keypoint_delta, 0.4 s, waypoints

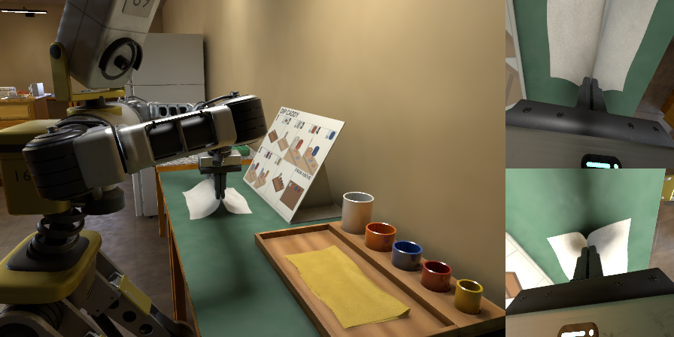R -93 340 964, -3 99 11, -96 0 -26, 2. L -144 339 1149, 3 99 -10, -96 0 -26, 2. Base. Camera 399, 0 27 96, 100 0 0

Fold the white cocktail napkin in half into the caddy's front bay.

R502422494496499498505499500 L502422494495499498504500500 B500500500
